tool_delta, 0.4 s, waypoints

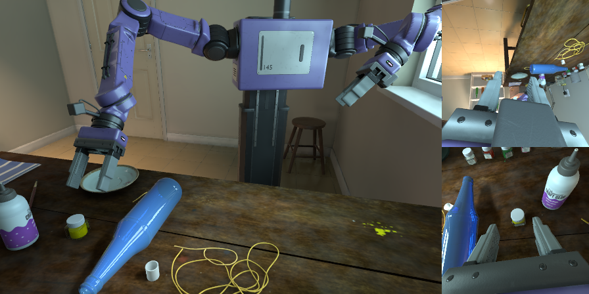R -281 283 465, -13 71 -70, -98 0 18, 58. L 315 143 641, -67 74 -5, -17 -22 -96, 46. Camera 375, 0 39 92, 100 0 0

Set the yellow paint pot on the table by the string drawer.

R487505527500505501500 L510504507501504507500
